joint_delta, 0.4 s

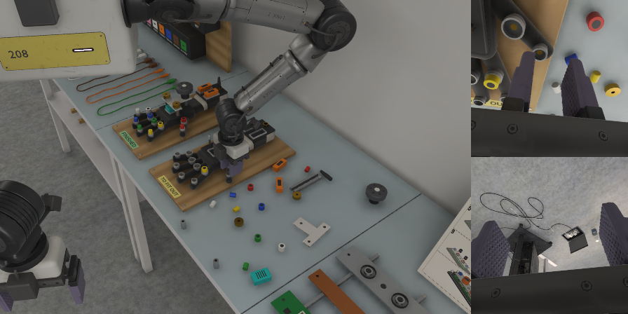R joints 69 13 -76 89 69 -98 72, 518 13 336, 0 0 -100, 0 100 0, 94. L joints -34 73 -59 126 -6 -50 27, -4 356 75, 0 0 -100, 85 52 0, 30. Torso joints 542. Base. Camera 936 260 958, -74 8 -67, 12 99 -1

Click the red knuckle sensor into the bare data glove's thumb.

R500501500501500500500500 L531528506421549595458501 B500500500
